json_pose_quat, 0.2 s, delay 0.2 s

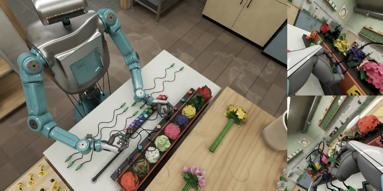R 587 -136 1012, 9 100 3, 99 -9 -5, 1, tips 19 35 106, 18 57 109, 6 45 63. L 668 146 926, 92 -33 -23, -34 -94 1, 10, tips 22 -29 107, 19 -63 108, 7 -44 64. Base. Camera 809 -325 1945, -30 40 -87, 74 67 5
{"right": {"position": [0.587, -0.136, 1.012], "rotation": [0.500, -0.525, -0.455, -0.517], "gripper": 0.001, "thumb": [0.019, 0.035, 0.106], "index": [0.018, 0.057, 0.109], "middle": [0.006, 0.045, 0.063]}, "left": {"position": [0.668, 0.146, 0.926], "rotation": [0.109, 0.772, -0.133, 0.612], "gripper": 0.010, "thumb": [0.022, -0.029, 0.107], "index": [0.019, -0.063, 0.108], "middle": [0.007, -0.044, 0.064]}, "base": [0.000, 0.000, 0.000]}

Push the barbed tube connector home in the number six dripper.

{"right": {"position": [0.588, -0.136, 1.011], "gripper": 0.000, "thumb": [0.020, 0.053, 0.096], "index": [0.022, 0.040, 0.098], "middle": [0.006, 0.044, 0.063]}, "left": {"position": [0.670, 0.145, 0.929], "rotation": [0.108, 0.772, -0.134, 0.612], "gripper": 0.009, "thumb": [0.018, -0.030, 0.107], "index": [0.018, -0.064, 0.108], "middle": [0.007, -0.043, 0.074]}}
